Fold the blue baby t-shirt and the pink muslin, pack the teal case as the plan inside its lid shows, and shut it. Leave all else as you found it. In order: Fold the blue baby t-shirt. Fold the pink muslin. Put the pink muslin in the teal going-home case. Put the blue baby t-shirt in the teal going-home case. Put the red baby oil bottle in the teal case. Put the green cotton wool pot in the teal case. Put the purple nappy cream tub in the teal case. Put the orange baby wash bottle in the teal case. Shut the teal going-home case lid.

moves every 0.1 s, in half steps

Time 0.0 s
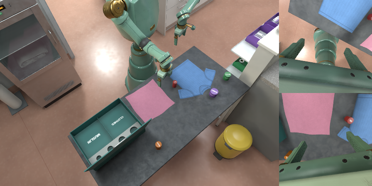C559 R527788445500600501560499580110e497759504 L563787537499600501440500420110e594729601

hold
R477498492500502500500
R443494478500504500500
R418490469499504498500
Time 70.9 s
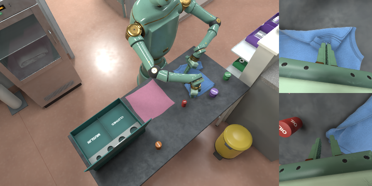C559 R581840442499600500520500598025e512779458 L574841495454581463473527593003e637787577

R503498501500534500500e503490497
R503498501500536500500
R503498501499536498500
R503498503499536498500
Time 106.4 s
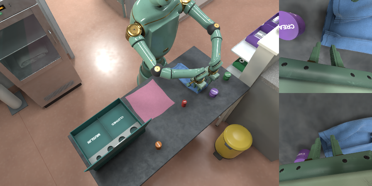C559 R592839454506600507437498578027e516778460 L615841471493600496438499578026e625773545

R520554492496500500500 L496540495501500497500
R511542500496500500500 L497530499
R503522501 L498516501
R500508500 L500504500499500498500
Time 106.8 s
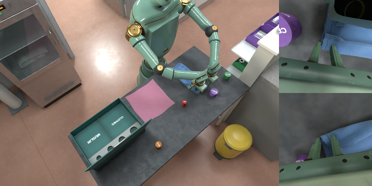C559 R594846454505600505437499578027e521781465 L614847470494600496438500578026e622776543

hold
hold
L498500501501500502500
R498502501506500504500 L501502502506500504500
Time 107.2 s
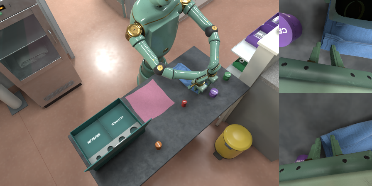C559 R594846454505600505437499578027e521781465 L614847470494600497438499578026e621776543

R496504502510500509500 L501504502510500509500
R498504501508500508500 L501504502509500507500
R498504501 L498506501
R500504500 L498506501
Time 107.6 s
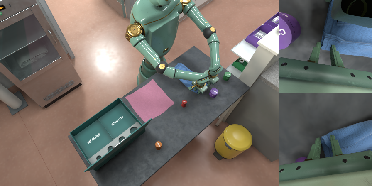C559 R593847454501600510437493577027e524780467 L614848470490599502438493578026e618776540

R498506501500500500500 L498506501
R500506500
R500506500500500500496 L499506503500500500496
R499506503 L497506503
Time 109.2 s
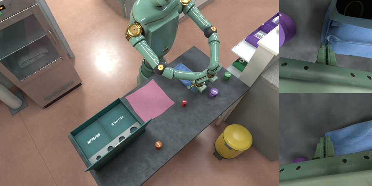C559 R592848456501599510437493577004e522782466 L613848472490600501438493578003e620777542

hold
R494478507498500501500 L495478509
R488452514 L491452515499498498500
R485440517497502499500 L487438516
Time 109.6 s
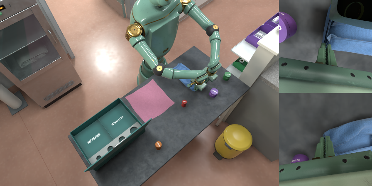C559 R591842457501600509437494578003e520781464 L612842474491600501437494578003e623775544

R482444520 L484444520497500499500
R482450520497500499500 L483450522
R481456523 L482456525499500498500
R479458526 L480458526499500498500
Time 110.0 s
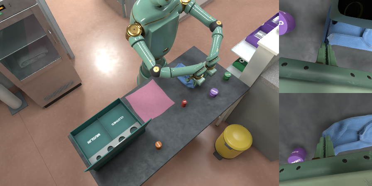C559 R587832462502600507438496578003e514777459 L608831478492600499437496578003e629770548

R477460527500500500500 L477462527
R476464530499500498500 L476464530498500501500
R476468532 L475468532
R475470532497500499500 L475470534499500498500
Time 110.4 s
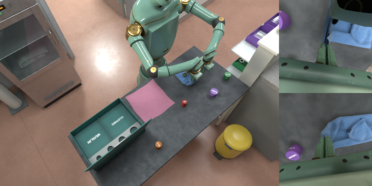C559 R583824468504600506437497578003e510774455 L603824484493600498437497578003e634766552

R473474535 L473474533499500498500
R472478536 L471478534
R470480537500500500500 L472480536500500500500
R470484537499500498500 L472484536499500498500
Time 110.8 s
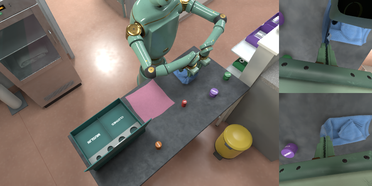C559 R577820475504600505437499578003e506771452 L597820492494600497437499578003e637762555

R469486539 L470488537
R469490539500500500500 L469490539497500499500
R469494539498500501500 L469492539
R471498538497500499500 L471498538
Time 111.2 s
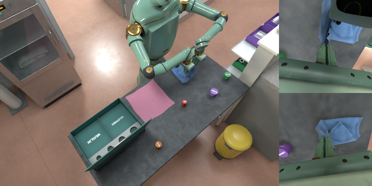C559 R570818483505600504438501578003e503769450 L591818499495600495437501578003e639760558

R471500538 L470502537499500498500
R470504537 L468506537
R470508537499500498500 L470506537
R472512536 L472510536500500500500
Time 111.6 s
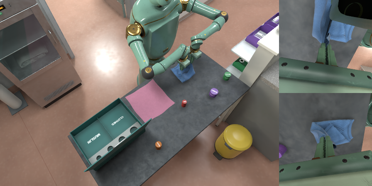C559 R564820491507600503438502578003e501769450 L585819507496600494437502578003e639760560

R473514535497500499500 L473516533497500499500
R475518532e497518503 L473520533
R475522532 L475522532
R476524530499500498500 L476524530499500498500
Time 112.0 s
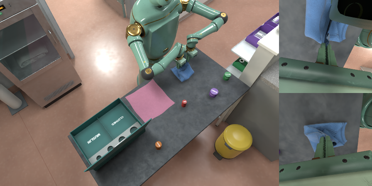C559 R559823497507600501438503578003e500773450 L580823513496600493437503578003e639763560

R477528529 L477526527
R479532526 L479532526
R480536526497500499500 L480536526497502499500
R483538522 L483540522
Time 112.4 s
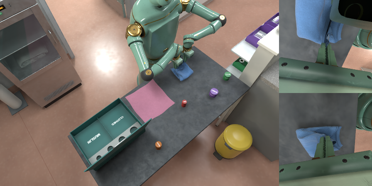C559 R554831503508600500438505578003e499778452 L575831519498600492438505578003e638767560

R484544520 L484544520497500499500
R487552516499500498500 L487552516
R488556514e480548519 L488554514499500498500
R492534508 L493536509
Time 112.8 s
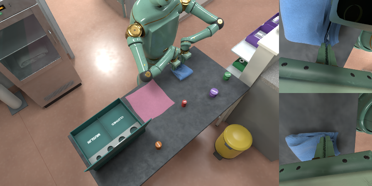C559 R552842506509600500438506578003e497786455 L572841522499600491438506578003e636775561

R497512503
hold
hold
R498498501499500498500
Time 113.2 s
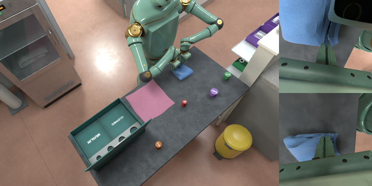C559 R552842506509600499438506578004e496788456 L572842523499600491438506578003e636777562

R498500501
R495502504 L497502503
R494504507 L494504507
R495504509 L493504509
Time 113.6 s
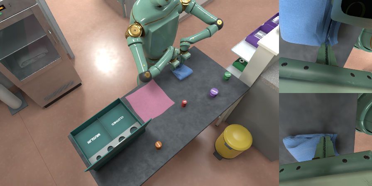C559 R551843507510600499438507578004e495788456 L572843523499600491438506578003e636777562

R494504507500500500508 L492504508498500501508
R494502507501500502500 L494502507501500502500
R492500508502500504507 L494500507503500501507
R493500509503500503500 L493500509503500503500
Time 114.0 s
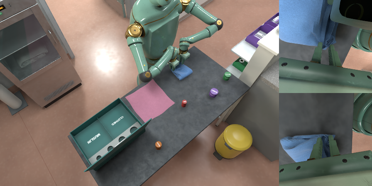C559 R550843509508600500438505578019e496788456 L570843525498600492438505578019e635778562

R490500513503500503500 L490502513503500503500
R488500514506500504500 L488500514506500504500
R488500514507500506500 L488498514506500504500
R491498510 L490496513
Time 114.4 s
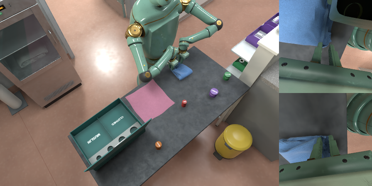C559 R548843511505600504438500578019e495789456 L568843528495600495437501578019e635778562

R493492509503500501503 L493492509501500502503
R495478504 L498478505
R500462494 L506464500
R504448479 L520448492
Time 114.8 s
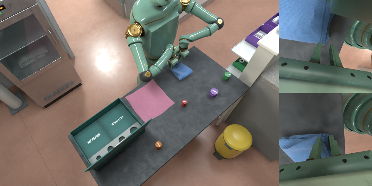C559 R547838511505600505438500578022e496786455 L569838528495600495437500578022e636775561

R507440465498500501505 L533438486502500499505
R510436452e489450474 L544436481e525450518
R512438445 L551440477
R512450445 L553450476
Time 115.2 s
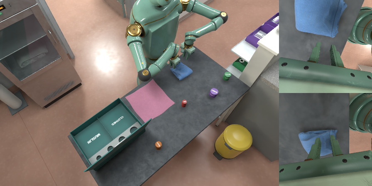C559 R549825501505600504438500578027e494775450 L578825524495600496437500578027e641765565

R510462450 L547462478
R507478469 L528478488
R502492488 L511492495500500500500
hold
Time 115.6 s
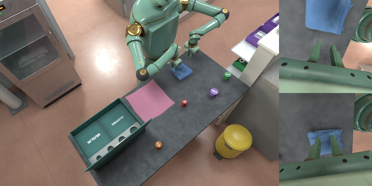C559 R550821495505600504438500578027e492771448 L583821521494600496437500578027e643760568

hold
hold
B500496500
B499490500
B497483500
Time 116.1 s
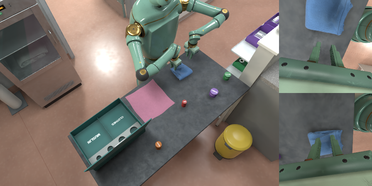C559 R549821494505600504438500578027e490771447 L582821521494600496437500578027e642761567

L496498500 B496476500
B496469500
B495464500
B494458500
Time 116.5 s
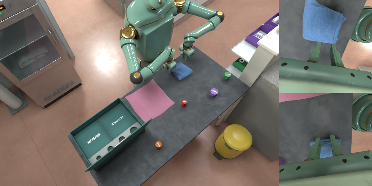C559 R538821488505600504438500578027e480771441 L571821514494600496437500578027e631761561

B493453500
B492449500
B492446500
B492444500
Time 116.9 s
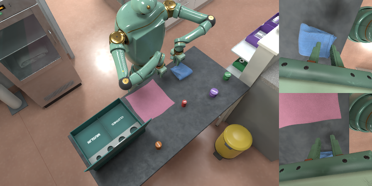C559 R522821479505600504438500578027e461771430 L555821505494600496437500578027e613761550

B492443500
B492442499
B492442500
B492445500
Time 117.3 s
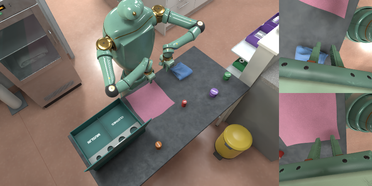C559 R499821465505600504438500578027e440771417 L531821491495600496437500578027e592761537

B492447500
B492450500
B493454500
B494460499
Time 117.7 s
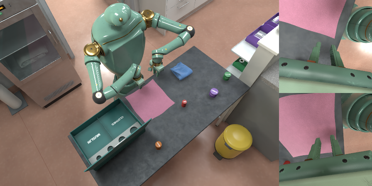C559 R480821454505600504438500578027e422771407 L513821480495600496437500578027e573761527

B495464500
B496471500
B497478500
B498484500
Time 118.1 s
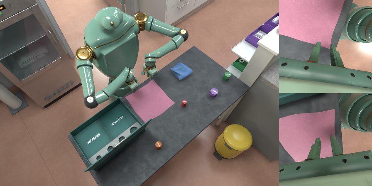C559 R469821448505600504438500578027e410771400 L502821474495600496438500578027e562761520

B499492500
hold
hold
hold
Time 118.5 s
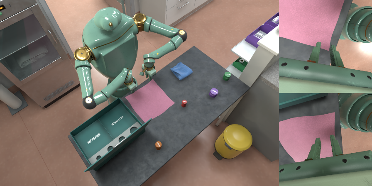C559 R468821447505600504438500578027e409771399 L500821473494600496438500578027e560761519

hold
hold
hold
R500500500 L502500499
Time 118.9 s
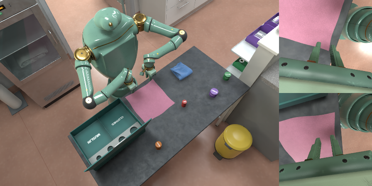C559 R467821447505600504438500578027e409771399 L500821473494600496438500578027e560761519

R501500487 L514500492
R504500468499500503497 L529500486501500497497
R509500449497500503500 L548500475503500497500
R510500435495500504500 L562500467504500494500
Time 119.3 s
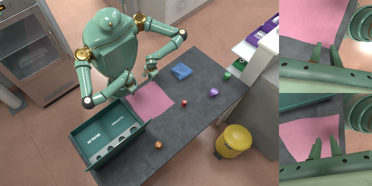C559 R469821441504600503438500578024e407770399 L506821470496600497438500578024e561760521

R509500429495500504500 L568500465504500494500
R509500429495500504500 L568500465502500495500
R508500442497500503500 L556500472502500495500
R506500458497500503500 L542500480
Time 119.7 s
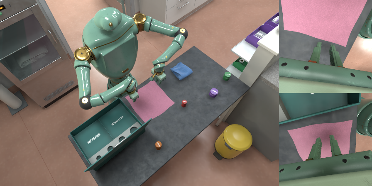C559 R471822426501600501438500578024e404769398 L520822463499600500438500578024e562759522

R503500477 L521500489
hold
hold
hold
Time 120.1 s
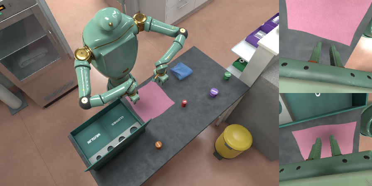C559 R471822423500600500438500578024e404768398 L523822461500600500438500578024e562759522

hold
R510506487 L510506487
R521514472500502500500 L521514472500502500500
R533524456e515524509 L535524455
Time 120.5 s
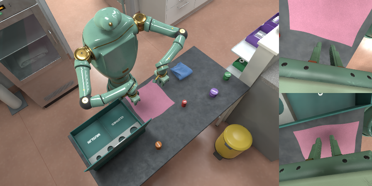C559 R473823421500600500438500579024e405769398 L525823459500600500438500579024e561760521

R541528444500504500500e522528512 L546530444500504500500
R545532438 L551532440
R547532437499504498500 L552532437499504498500
R547532437 L552532437499504498500
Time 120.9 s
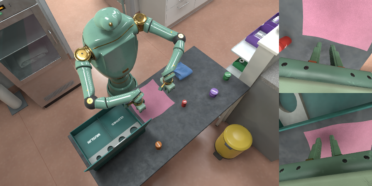C559 R482830408499600501440499580024e411774401 L535830446500600500440499580024e557765514

R545534438497504499500 L548534439
R537546450 L540546451497502499500
R527556465 L529558466497502499500
R516554480 L516556480
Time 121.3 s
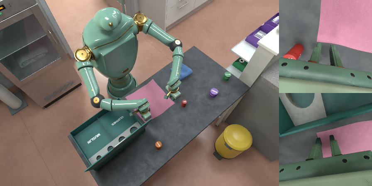C559 R490840397499600501441499581024e419779405 L543840436499600501442499581024e551771506

R506544489 L507544491
R500526496 L501526497
hold
R501498502
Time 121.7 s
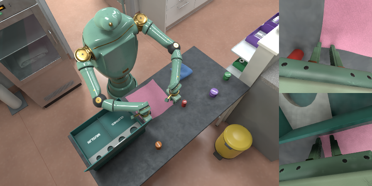C559 R491846396500600500442500581024e421782407 L544846434500600500442500581024e548775505

hold
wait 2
R498502501 L500502500
R498508501 L499506498
R500510500 L498510496
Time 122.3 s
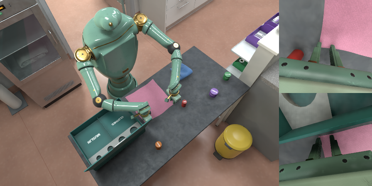C559 R491847396500600500442500581024e421782407 L544847434500600500442500581024e548775504

R501508502 L499508498
R501506502 L500506500
R501504502 L501504502
R500504500500500500497 L501506502500500500497
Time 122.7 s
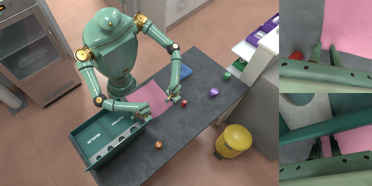C559 R491848396500600500442500581024e421783408 L544848434500600500442500581024e547776504

R500506500 L501506502500500500496
R498506501500500500497 L501506502500500500497
R497506503 L499506503
R497506503500500500497 L500506504502500499497
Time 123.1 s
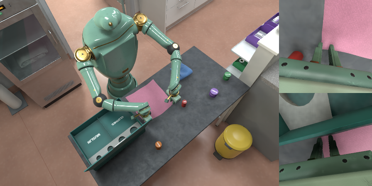C559 R491848396500600500442500581018e421783408 L544848434500600500442500581018e547776504

R495506504 L498506505
R497506503500502500497 L498506505500500500497
R495506504 L498506505
R495506504500500500497 L498504505500500500497
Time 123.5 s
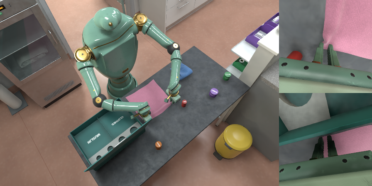C559 R491848397500600500442500582012e420783408 L544848434500600499442500581013e548776505

R495504504 L498506505
R495506504500500500495 L497506508502500499495
R493506505 L495506509502500499495
R495506504 L497506508
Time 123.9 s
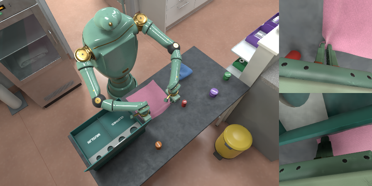C559 R490848398501600500442501581000e419783407 L543848435500600500442500581007e548776505

hold
hold
R496506502
hold
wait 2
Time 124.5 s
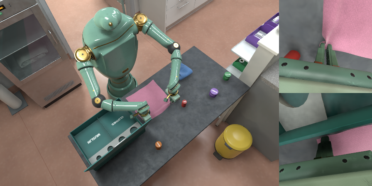C559 R490848398501600500442501581000e419784407 L543848436500600500442500581007e548776506

R496498502501500502500 L499500503
R496492502502500504511 L497494503
R498486501 L497486503
R498484501498500501525 L498484505
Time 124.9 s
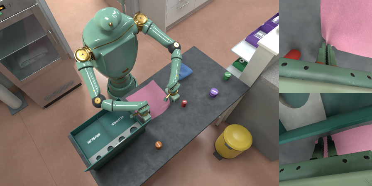C559 R490846398499600500442499581025e419783407 L542846436500600500442500581002e549775506

L500490504
R500496500500500500508 L499492503500502500495
R500500500
R501502502 L499498503500500500500
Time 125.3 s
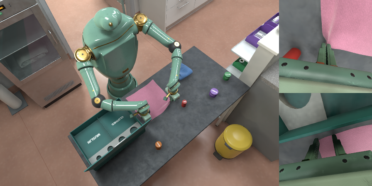C559 R489846398499600500442500581036e419782407 L543845436500600500442500582002e550774507

hold
hold
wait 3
R503502501
R507506501500500500497
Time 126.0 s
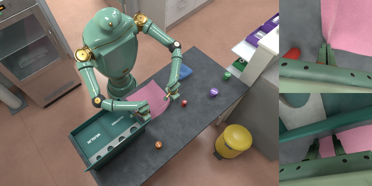C559 R490846398499600500442500581036e419782407 L543845437500600500442500581002e550774507

R512508502
R512506502
hold
hold
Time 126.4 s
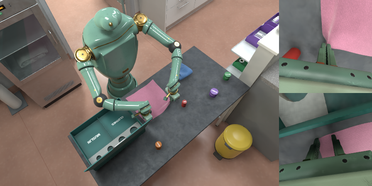C559 R492848398499600500442499581033e422783408 L543845436500600500442500581002e550774507

hold
hold
hold
R500502500
R500504500
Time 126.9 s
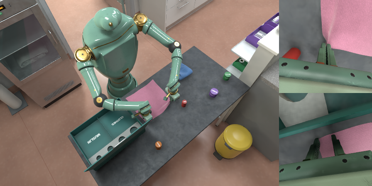C559 R492848398499600500442499581033e422783408 L543845436500600500442500581002e550774507

R498506501
R498506501
R498508501
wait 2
R498506501
R499506503500500500497
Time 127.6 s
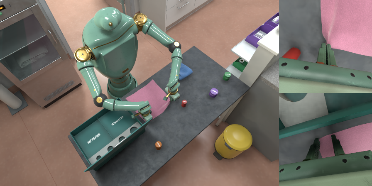C559 R492848398499600500442499581033e422783408 L542845437500600500442500581002e550774507

hold
R497506503500500500497
hold
R497506503500500500496
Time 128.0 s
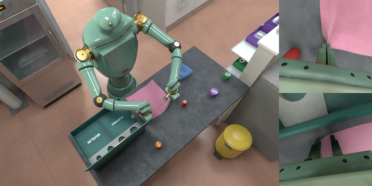C559 R492848398499600500442499581027e421783408 L542845437500600500442500581002e550774507

R495506504
R495508504500500500497
hold
R495506504500500500497
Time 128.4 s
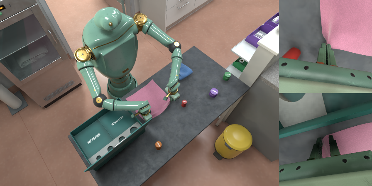C559 R492848399500600500442500581020e421783408 L543845437500600500442500581002e550774507

hold
R497508503498500501497
R497508503
R495506504501500502497
